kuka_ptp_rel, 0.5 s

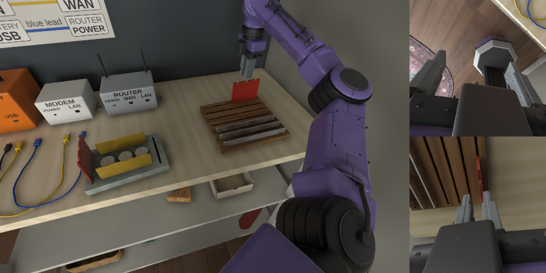R joints 122 69 74 59 -35 -138 -27, 492 -595 143, 0 1 -100, 93 -37 0, 18. L joints 157 32 33 76 2 -120 59, 511 297 264, 0 0 -100, 0 -100 0, 94. Torso joints 630. Base. Head -42 46. Camera 110 -54 487, 52 -46 -72, -67 -74 0

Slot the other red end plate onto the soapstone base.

R: PTP_REL {A1 -1.21, A2 0.56, A3 -0.17, A4 -1.46, A5 -1.92, A6 2.70, A7 -2.64}
